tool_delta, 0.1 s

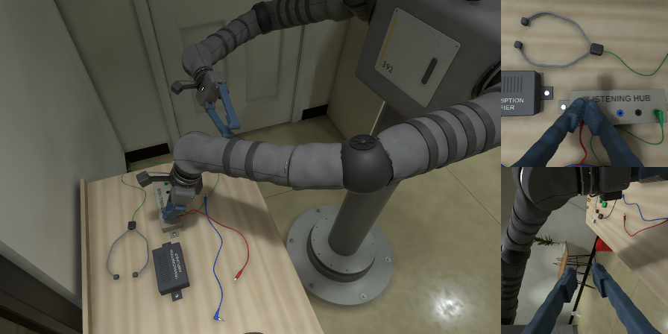R -51 577 593, 41 23 -88, -45 89 2, 22. L -211 729 430, -39 92 -6, -16 -1 99, 0. Camera 784, 0 78 63, 100 0 0

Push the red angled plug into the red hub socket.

R515498530506497509494 L495476480501500486519
